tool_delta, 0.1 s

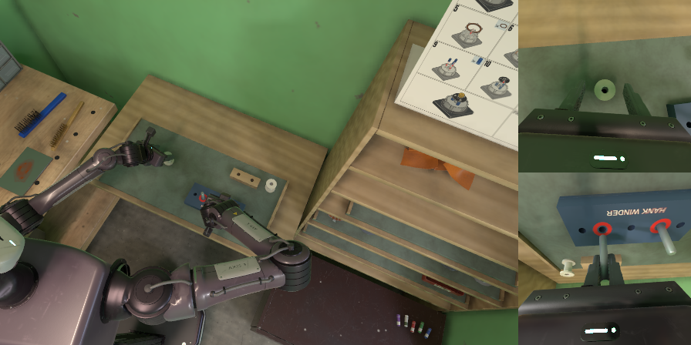R -19 1184 415, 20 83 51, -93 0 36, 11. L -272 1185 607, 32 81 49, 83 0 -56, 62. Base. Camera 1282, 7 91 41, 100 -8 0

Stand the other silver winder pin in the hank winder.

R502501503500500500489 L500500501500500500500 B500500500
